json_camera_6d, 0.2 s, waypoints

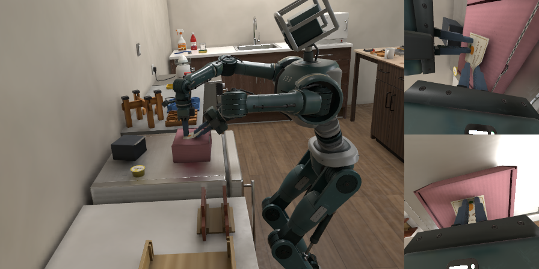R -70 -8 1540, 7 94 35, 6 -35 94, 15. L -18 -6 1497, -79 56 27, 61 75 24, 9. Base. Camera 671, -7 -93 -35
{"right": {"position": [-0.070, -0.008, 1.540], "rotation": [-0.996, 0.047, 0.077, 0.056, -0.349, 0.935], "gripper": 0.015}, "left": {"position": [-0.018, -0.006, 1.497], "rotation": [0.064, -0.355, 0.933, 0.614, 0.751, 0.244], "gripper": 0.009}, "base": [0.000, 0.000, 0.000]}

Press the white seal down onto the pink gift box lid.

{"right": {"position": [-0.070, -0.005, 1.541], "rotation": [-0.996, 0.050, 0.077, 0.055, -0.349, 0.936], "gripper": 0.015}, "left": {"position": [-0.019, -0.006, 1.498], "rotation": [0.064, -0.355, 0.933, 0.616, 0.749, 0.244], "gripper": 0.013}, "base": [0.000, 0.000, 0.000]}
